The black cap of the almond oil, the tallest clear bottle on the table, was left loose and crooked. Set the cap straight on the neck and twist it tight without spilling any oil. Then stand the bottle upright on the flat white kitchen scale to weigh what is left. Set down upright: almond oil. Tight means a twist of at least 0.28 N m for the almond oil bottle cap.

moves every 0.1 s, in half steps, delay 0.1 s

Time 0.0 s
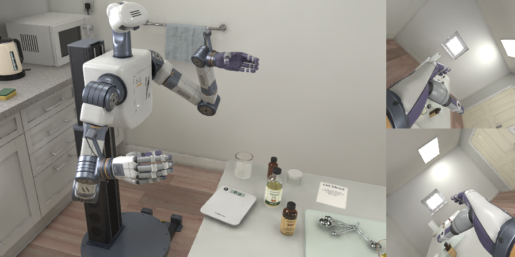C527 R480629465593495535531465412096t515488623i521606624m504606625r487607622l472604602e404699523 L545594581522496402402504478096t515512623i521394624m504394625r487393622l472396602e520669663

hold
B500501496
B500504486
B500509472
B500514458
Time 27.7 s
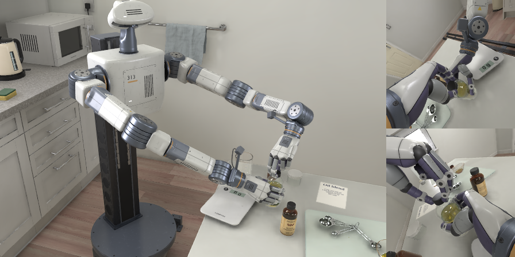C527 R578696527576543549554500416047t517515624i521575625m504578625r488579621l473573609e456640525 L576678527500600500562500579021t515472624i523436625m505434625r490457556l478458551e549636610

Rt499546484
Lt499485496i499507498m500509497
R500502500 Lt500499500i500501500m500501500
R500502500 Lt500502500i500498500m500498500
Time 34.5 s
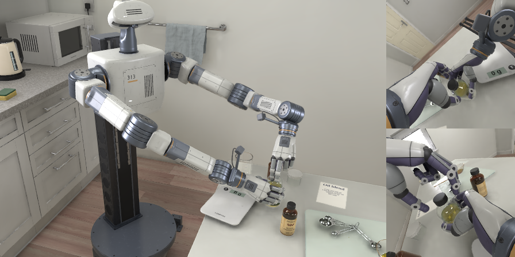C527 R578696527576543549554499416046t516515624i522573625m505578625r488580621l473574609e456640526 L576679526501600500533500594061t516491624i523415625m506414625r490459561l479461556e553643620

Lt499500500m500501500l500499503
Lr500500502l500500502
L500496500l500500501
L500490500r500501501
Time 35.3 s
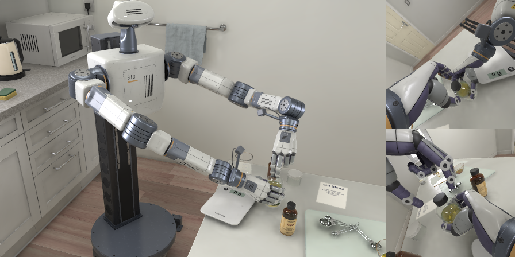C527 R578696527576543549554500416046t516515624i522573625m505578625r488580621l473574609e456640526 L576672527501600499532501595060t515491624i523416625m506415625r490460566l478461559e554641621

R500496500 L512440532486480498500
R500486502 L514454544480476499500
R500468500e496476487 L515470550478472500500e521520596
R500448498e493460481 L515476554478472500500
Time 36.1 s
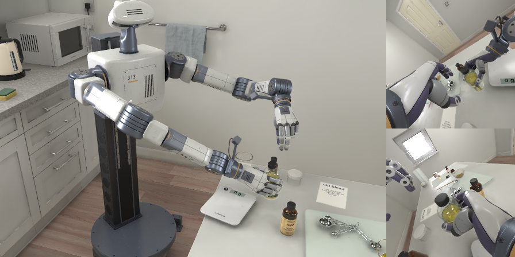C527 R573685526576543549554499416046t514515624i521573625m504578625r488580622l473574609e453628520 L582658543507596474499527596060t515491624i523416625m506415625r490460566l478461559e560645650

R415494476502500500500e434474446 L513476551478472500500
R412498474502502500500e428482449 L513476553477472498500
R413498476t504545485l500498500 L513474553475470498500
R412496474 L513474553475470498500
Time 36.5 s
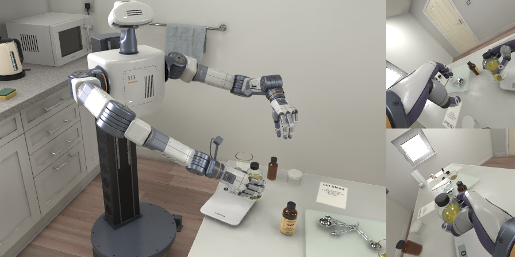C527 R556684521577542548553500415046t514515624i521573625m504578625r488580622l474574609e440621509 L585653553515591461481541589060t515491624i523416625m506415625r490460566l478461560e559647667

R412498474500500500500 L512478549478474500500
R414498474 L511480543482478499500
R428506480l501497500 L510486533486482498500
R447518487 L506490523490486500500
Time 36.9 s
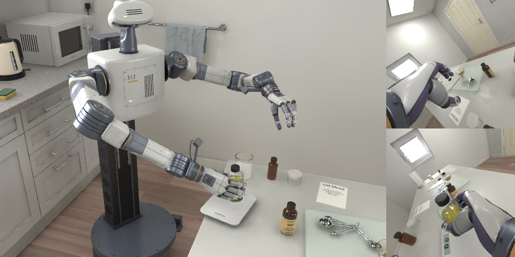C527 R539684516577542547552500415046t515515624i521574625m504578625r488580622l473574609e425619501 L588648562523584451467554577060t515491624i523416625m506415625r490460566l478461560e555646680

R470530493 L502492514494492499500
R489530496
R498522498
hold
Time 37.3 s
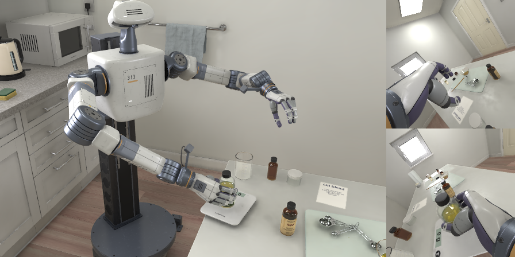C527 R534689515577542548553500415046t516515624i521574625m504578625r488580622l473573609e418623499 L588646564526582449464557573060t515491624i523416625m506415625r490460566l478461560e554646684

hold
hold
hold
R500500500
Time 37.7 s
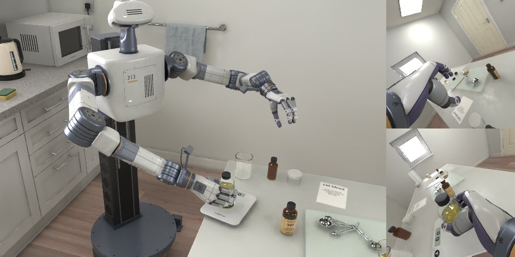C527 R534690515577542548553500415046t516515624i521574625m504578625r488580622l473573609e418624499 L588646564526582449464557574060t515491624i523416625m506415625r490460566l478461560e554646684

hold
L500500502
L500500502500498500500
hold
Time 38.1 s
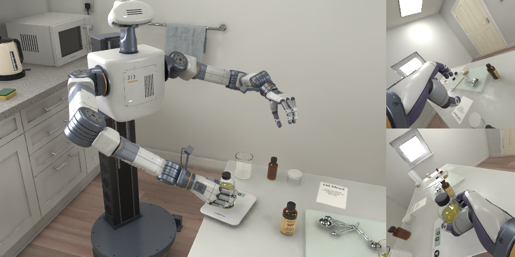C527 R534690515577542548553500415046t516515624i521574625m504578625r488580622l473573609e418624499 L589647564526582449464557574060t515491624i523416625m506415625r490460566l478461560e554646684

hold
hold
R500500500 L498498502
R500504500
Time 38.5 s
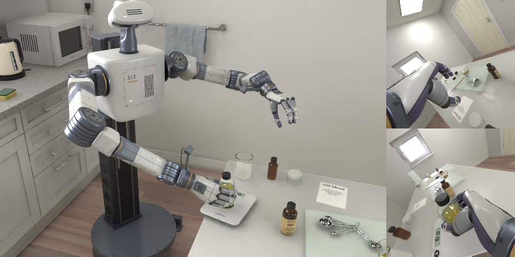C527 R534690515577542548553500415046t516515624i521574625m504578625r488580622l473573609e419624499 L589647564526582449463557573060t515491624i523416625m506415625r490460566l478461560e554646684

R500506500
R500508500 L500500500
R500508500
R498510500t503545484l500498500
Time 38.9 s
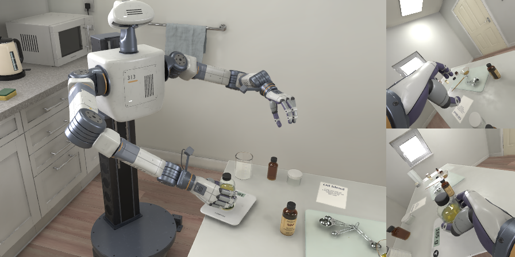C527 R534691515577542548553500415046t516515624i521574625m504578625r488580622l473573609e419626499 L589646564527582449463557573060t515491624i523416625m506415625r490460566l478461560e554646685

R498498500
hold
hold
hold
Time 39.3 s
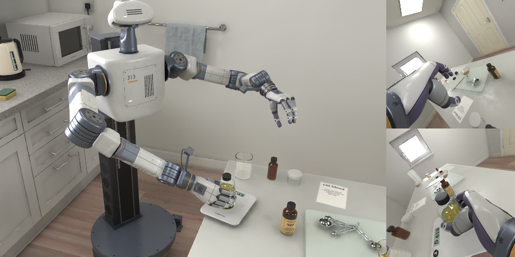C527 R534691515577542548553500415045t518515624i521574625m504578625r488579622l473572609e419625499 L589647564527582449463557573060t515491624i523416625m506415625r490460566l478461560e554646684

hold
Rt500545484i499478494r501492499
R500500500t499524495i499489498m500493499r500496499l500499500
R500502500t501500500i500499500m500499500r500500501l501500500
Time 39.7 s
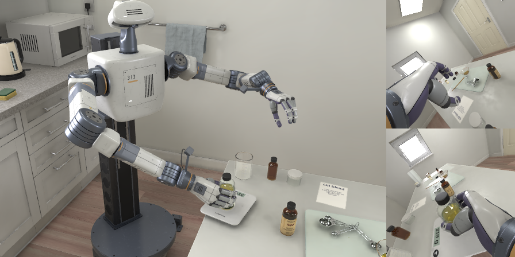C527 R534691515577542548553500415045t517515624i521574625m504578625r488579622l473572609e419625499 L589646564527582449463557573060t515491624i523416625m506415625r490460566l478461560e554646684

Rt500498500i500502500m500502500r500502500l500502500
Rt500497500i500504500m500504500r500504500l500505500
Rt499491500i500510500m500511500r500510499l500514500
Rt498479499i500524499m500522500r500520500l500523497
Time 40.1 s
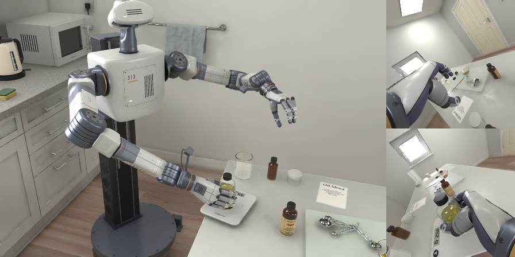C527 R534691515577542548553500415053t518511624i521577625m504581625r487582622l473576609e419626499 L589646564527582449463557573060t515491624i523416625m506415625r490460566l478461559e554646684

R495498497t498472497i500528499m500524500r500522500l499526493
R491496495t499482498i500520499l499517494
R482492489t499494499r500508499l499508496
R473488482
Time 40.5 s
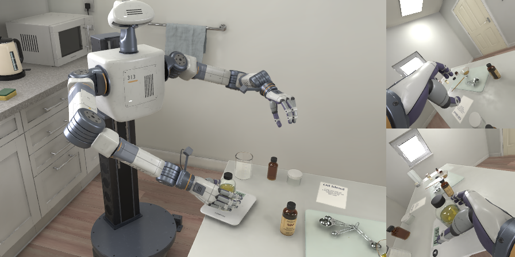C527 R533691514577542548553500415096t516485622i521607624m504606625r487605622l472603603e418625499 L589646564527582449463557573060t515491624i523416625m506415625r490460566l478461560e554646684

R459480475r500501500
R446470467
R434458459t500501500
R423446452
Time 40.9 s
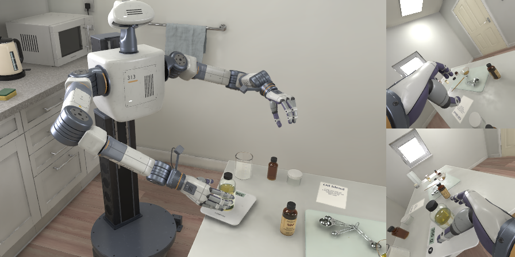C527 R524686508577542548552500415096t515487623i521604625m504607625r487607622l472602603e409623497 L589646564526582449463557573060t515491624i523416625m506415625r490460566l478461560e554646684

R418436449
R418428447
R425430454
R434436459
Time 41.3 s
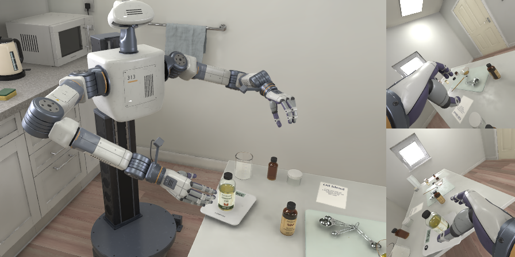C527 R508674498577542548552500415096t515488623i521604625m504607625r487607622l472602603e389616496 L588646564526582449463557573060t515491624i523416625m506415625r490460566l478461560e554646684

R448450468
R463464476
R479478485l500502499
hold
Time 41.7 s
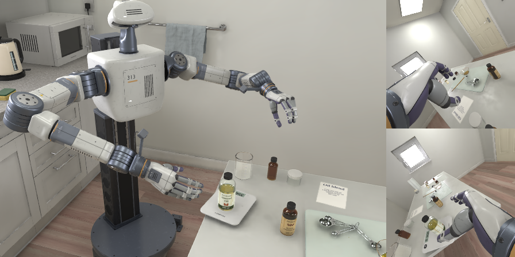C527 R498664493577542548553500415096t515488623i521604625m504607625r487607622l472602603e374613498 L588646564527582449463557573060t515491624i523416625m506415625r490460566l478461560e554646684

hold
hold
hold
hold
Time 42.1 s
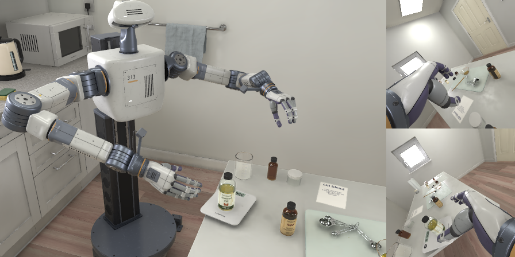C527 R498664492577542548553500415096t515488623i521604625m504607625r487607622l472604602e373613499 L589646564527582449463557573060t515491624i523416625m506415625r490460566l478461560e554646684

hold
hold
hold
hold
